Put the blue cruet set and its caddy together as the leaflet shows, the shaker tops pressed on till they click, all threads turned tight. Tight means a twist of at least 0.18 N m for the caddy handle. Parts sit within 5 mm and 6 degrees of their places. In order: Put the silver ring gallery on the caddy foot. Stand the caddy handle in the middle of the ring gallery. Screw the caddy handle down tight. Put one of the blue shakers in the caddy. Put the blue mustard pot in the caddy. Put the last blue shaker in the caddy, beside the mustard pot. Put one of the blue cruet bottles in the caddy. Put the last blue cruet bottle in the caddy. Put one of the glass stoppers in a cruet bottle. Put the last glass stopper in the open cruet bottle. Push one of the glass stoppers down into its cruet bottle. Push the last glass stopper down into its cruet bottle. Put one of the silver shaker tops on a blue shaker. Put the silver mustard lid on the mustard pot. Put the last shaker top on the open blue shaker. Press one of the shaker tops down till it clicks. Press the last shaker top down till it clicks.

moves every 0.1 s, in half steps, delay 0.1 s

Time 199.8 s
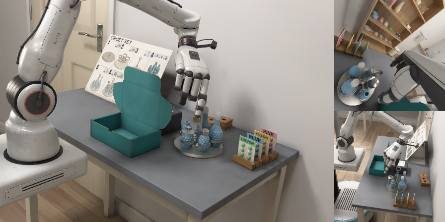C520 R525603554486599490530494405078t522501677i521638678m509562606r486557594l470556585e437510536

R461434506503506497500t500512500i500490500
R450428508504510495500t500512500i500490500
R438426515505514493500t500510500i500490500
R429426517505514493500t500509500i500490500
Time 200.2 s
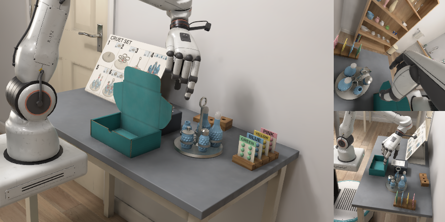C520 R517589556490599494524496403057t522514677i522624679m509562606r486557594l470556585e429507532

R422430523507516492500t500509500i500490500
R416436527510520491500t500509500i500489500
R412446532511522487500t500509500i500488500
R409458540512522485500t500509500i500487500
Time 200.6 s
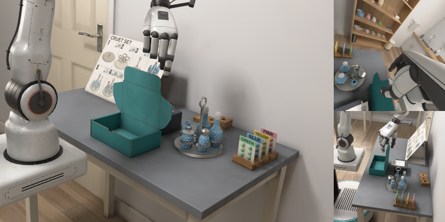C520 R500574562499600501511501401039t522525677i522610679m509562606r486557594l470556585e418504525

R405474545509522488500t500509500i500493500
R405488545506522491500t500503500i500493500
R403502544503520493500t500499499i500497499
R400512542500518496500t501508498i501488498m500500498r500500498l500500499
